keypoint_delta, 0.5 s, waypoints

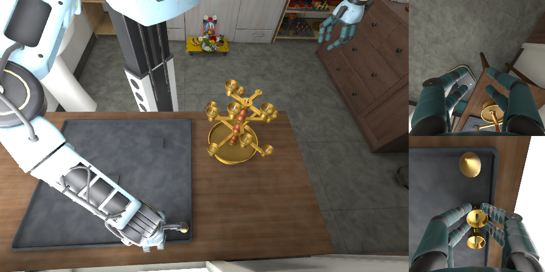R -113 650 52, 0 100 0, 5 0 -100, 13, tips 19 -16 131, 19 14 131, -19 20 131, -19 -18 131. L 488 387 667, 0 100 0, 41 0 -91, 32, tips 19 24 131, 19 -24 131, -19 -24 131, -19 24 131. Base. Camera 686, 4 85 52, 100 -5 0

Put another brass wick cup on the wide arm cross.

R502480501497500485495500511t500507498i500490496m500489498r500512496 L500500501503500495499500503i500499500m500500500r500501500 B500500500
